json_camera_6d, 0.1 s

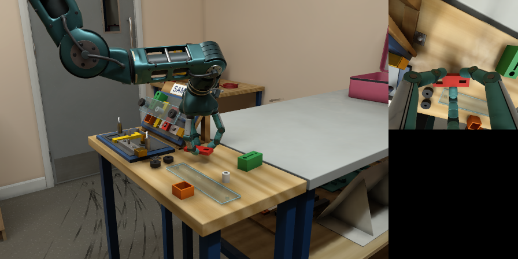R 19 43 889, 8 94 34, 46 27 -85, 33, tips 0 -23 151, 20 11 151, -25 14 152. Base. Camera 1192, -1 -96 -29
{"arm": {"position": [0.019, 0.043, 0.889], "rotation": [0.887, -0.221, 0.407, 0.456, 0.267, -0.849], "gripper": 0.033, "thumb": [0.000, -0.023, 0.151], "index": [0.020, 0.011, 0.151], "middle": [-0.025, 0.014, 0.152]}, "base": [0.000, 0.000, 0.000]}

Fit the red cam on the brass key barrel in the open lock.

{"arm": {"position": [0.019, 0.039, 0.889], "rotation": [0.709, -0.351, 0.612, 0.692, 0.177, -0.700], "gripper": 0.019, "thumb": [0.000, -0.020, 0.149], "index": [0.013, 0.007, 0.148], "middle": [-0.014, 0.008, 0.147]}, "base": [0.000, 0.000, 0.000]}
